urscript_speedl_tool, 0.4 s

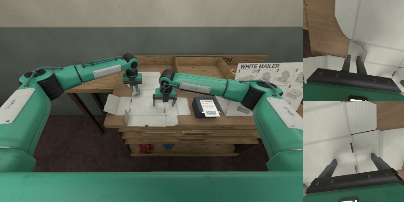R 78 575 446, 0 100 0, 100 0 0, 110. L -114 544 544, -1 100 -1, 100 1 1, 19. Base. Head 0 50. Camera 590, 0 77 64, 100 0 0

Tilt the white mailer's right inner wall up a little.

speedl(in_tool([0.040, 0.106, -0.059, 0.00, 0.00, -0.01]), a=5) # right
rq_move(118) # right
speedl(in_tool([-0.176, -0.092, 0.010, -0.01, 0.01, 0.00]), a=5) # left
rq_move(116) # left
set_base([0.000, 0.000, 0.000])
set_head([0.00, 0.00])
